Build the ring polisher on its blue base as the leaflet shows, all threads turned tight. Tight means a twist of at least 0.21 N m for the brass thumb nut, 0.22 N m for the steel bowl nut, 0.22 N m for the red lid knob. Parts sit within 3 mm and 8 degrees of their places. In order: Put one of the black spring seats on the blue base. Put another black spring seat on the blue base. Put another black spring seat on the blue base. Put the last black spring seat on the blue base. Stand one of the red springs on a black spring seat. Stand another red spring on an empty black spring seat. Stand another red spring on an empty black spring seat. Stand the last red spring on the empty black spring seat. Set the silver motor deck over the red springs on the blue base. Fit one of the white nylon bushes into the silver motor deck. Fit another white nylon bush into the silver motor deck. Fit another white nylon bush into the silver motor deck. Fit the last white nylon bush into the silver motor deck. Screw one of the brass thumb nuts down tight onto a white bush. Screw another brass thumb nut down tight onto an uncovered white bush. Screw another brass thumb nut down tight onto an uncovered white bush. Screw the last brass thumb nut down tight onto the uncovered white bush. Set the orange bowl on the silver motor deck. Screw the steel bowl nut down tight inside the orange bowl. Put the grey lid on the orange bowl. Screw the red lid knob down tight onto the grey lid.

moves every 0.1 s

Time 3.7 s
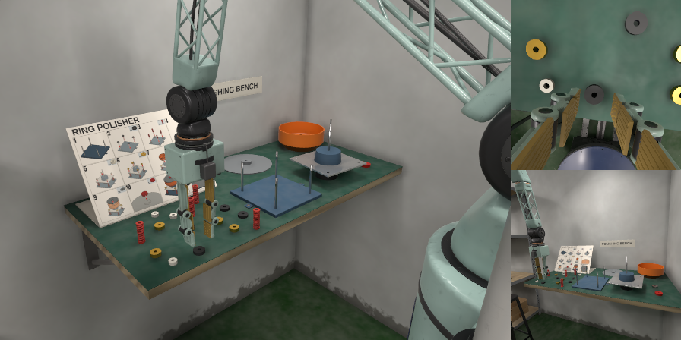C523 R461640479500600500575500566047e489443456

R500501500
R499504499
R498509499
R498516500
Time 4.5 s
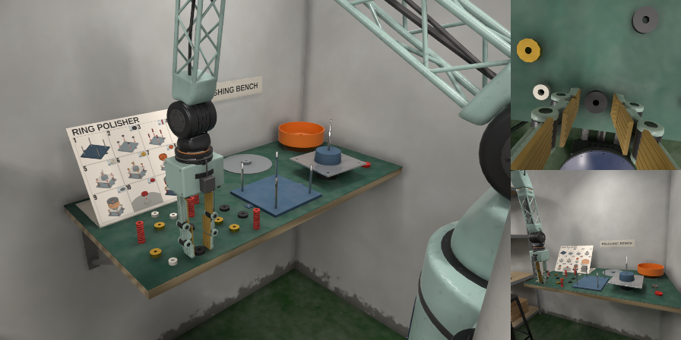C523 R460649479500600500575500566047e485450459

R500501500
hold
R499500500500500500472
hold
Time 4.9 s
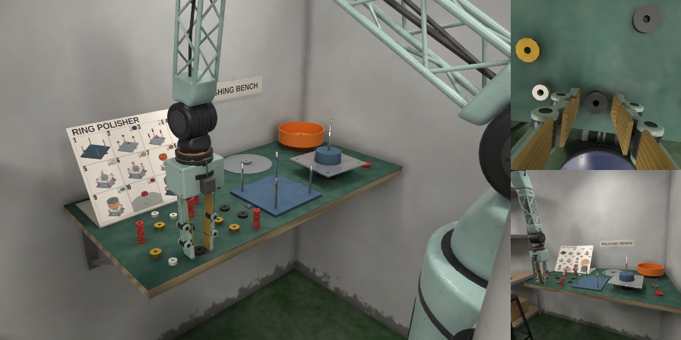C523 R460649479500600500575500566047e485451459

R500500500
hold
hold
hold
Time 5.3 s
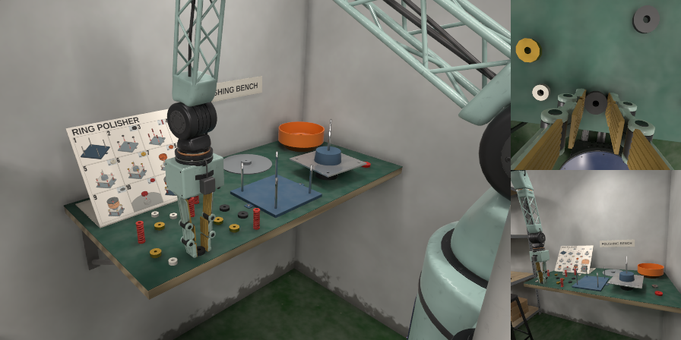C523 R460649479500600500575500566031e485451459

hold
hold
R504497504
R508493510
R516486518
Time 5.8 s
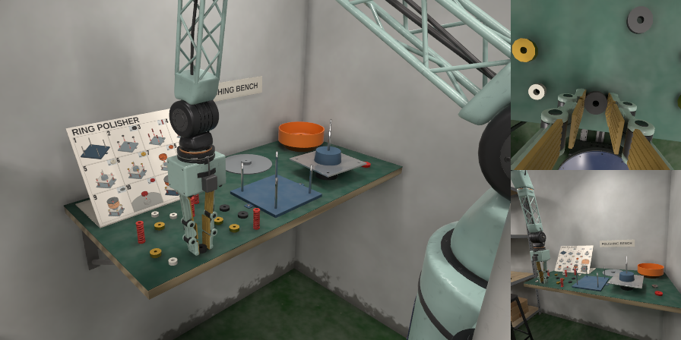C523 R462648481499600500575500567031e487449460

R522481525
R528476531500500499500
R531474535
R532474536
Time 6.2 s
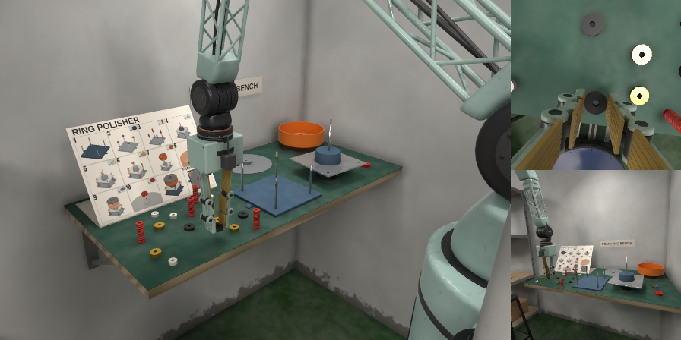C523 R473638494499600500575501567031e501441466

R532474537
R532475536
R532475537
R533475537
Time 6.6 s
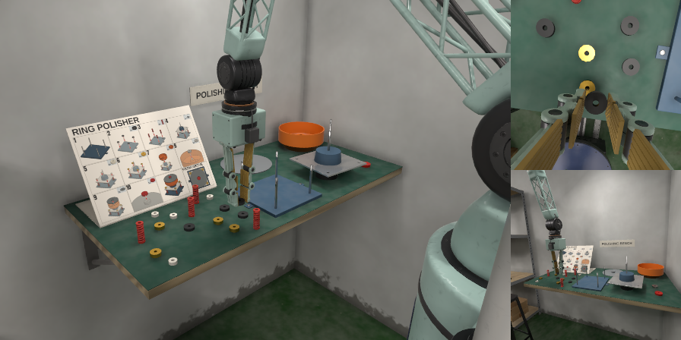C523 R488626510499600500575501567031e517434472

R532476537
R532477537
R532478537
R531481535
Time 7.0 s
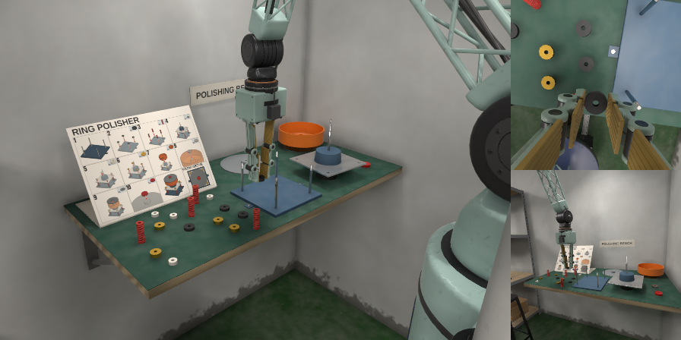C523 R502616526499600499575501567031e532429476

R527486531
R518494522
R510501512
R504503505
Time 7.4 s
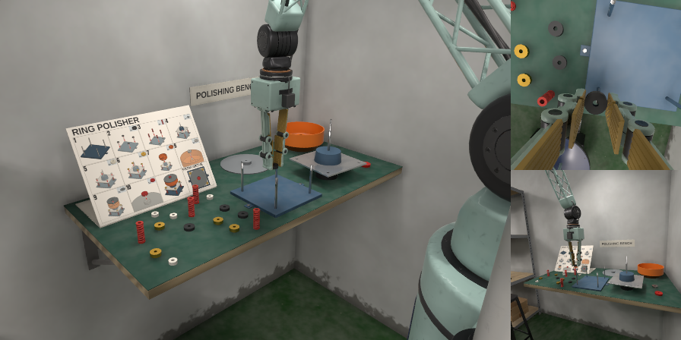C523 R511612536499600499575501566031e539428479

hold
hold
hold
R503504497
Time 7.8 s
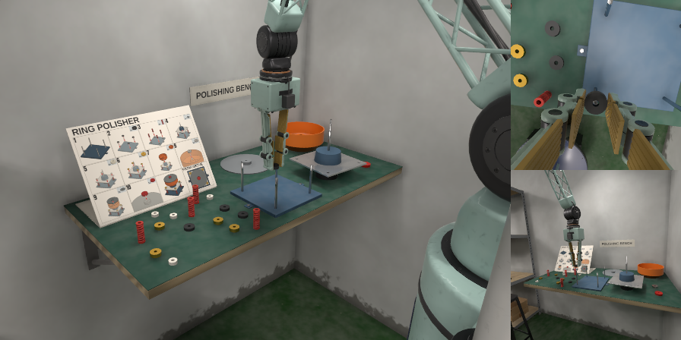C523 R511613536500600500575500567031e538428479

R506508495
R506512496
R504513497
R501512498
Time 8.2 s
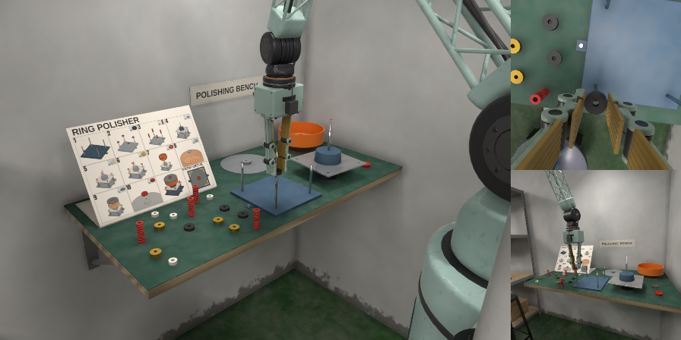C523 R513617534500600500575500567031e538430481

R500510499
R500509500
R500512501
R500520500
